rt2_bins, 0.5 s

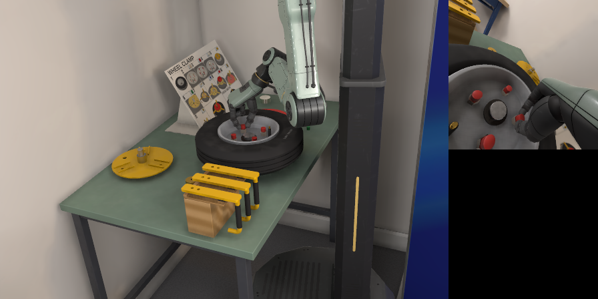R 278 -165 857, 5 -13 -99, 95 32 1, 3, tips 19 40 148, 21 70 150, 8 54 76, -13 52 68. Base. Camera -68 1448 1647, 22 -85 -47, -97 -21 -8

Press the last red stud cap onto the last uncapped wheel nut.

0 128 128 138 128 128 128 236 127 119 130 126 136 130 129 128 128 128 128 128 128 128 128
